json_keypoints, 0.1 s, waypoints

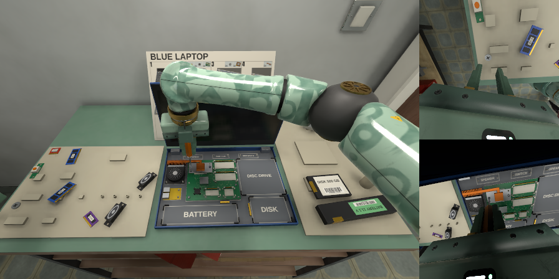R 484 54 104, -2 0 -100, 9 -100 0, 16. L 363 531 82, 0 0 -100, -30 -95 0, 32. Base. Head -1 47. Camera 151 -1 508, 68 -1 -73, -1 -100 0
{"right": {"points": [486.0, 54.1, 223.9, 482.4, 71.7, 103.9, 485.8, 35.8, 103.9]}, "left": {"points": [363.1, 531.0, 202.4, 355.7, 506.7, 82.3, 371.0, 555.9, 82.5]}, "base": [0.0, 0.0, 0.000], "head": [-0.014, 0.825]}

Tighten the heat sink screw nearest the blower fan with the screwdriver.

{"right": {"points": [485.8, 52.2, 222.4, 492.8, 66.0, 102.4, 475.7, 40.6, 102.4]}, "left": {"points": [362.6, 530.0, 202.6, 356.3, 505.6, 82.5, 371.3, 554.8, 82.7]}, "base": [0.1, -0.5, 0.000], "head": [-0.031, 0.834]}
